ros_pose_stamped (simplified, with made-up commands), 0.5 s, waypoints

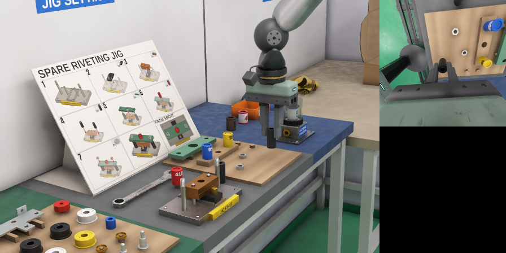R 427 232 84, 0 0 -100, 100 -1 0, 21. Camera -113 1349 495, 54 -78 -30, -83 -56 -4
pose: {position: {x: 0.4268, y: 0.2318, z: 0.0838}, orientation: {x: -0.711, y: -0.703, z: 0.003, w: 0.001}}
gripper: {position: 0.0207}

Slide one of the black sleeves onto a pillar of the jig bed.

pose: {position: {x: 0.4556, y: 0.4319, z: 0.1253}, orientation: {x: -0.711, y: -0.703, z: 0.002, w: 0.001}}
gripper: {position: 0.0000}
